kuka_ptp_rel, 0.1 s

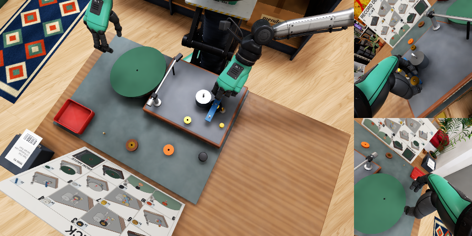R joints 103 75 -75 133 -108 86 -119, 442 -230 1050, -1 0 -100, 100 -8 -1, 48, tips 15 15 125, 24 79 126, 7 79 125, -10 40 66, -21 39 59. L joints 130 66 -126 139 -121 57 -114, 422 148 941, 1 0 -100, -96 28 -1, 27, tips 20 -24 124, 24 -67 126, 6 -64 125, -10 -43 57, -22 -41 51. Torso joints 230. Base. Camera 745 164 1588, -25 -18 -95, -40 92 -6

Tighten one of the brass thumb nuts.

R: PTP_REL {A1 -0.02, A2 0.06, A3 -0.01, A4 -0.03, A5 0.01, A6 -0.06, A7 -0.06}
R: GRIP(48.6)
L: PTP_REL {A1 0.01, A2 -0.12, A3 0.00, A4 -0.04, A5 0.01, A6 0.00, A7 0.07}
L: GRIP(38.6)
L: SET_thumb({thumb_x -1.0, thumb_y -1.6, thumb_z 0.0})
L: SET_little({little_x 0.4, little_y 0.4, little_z 1.9})
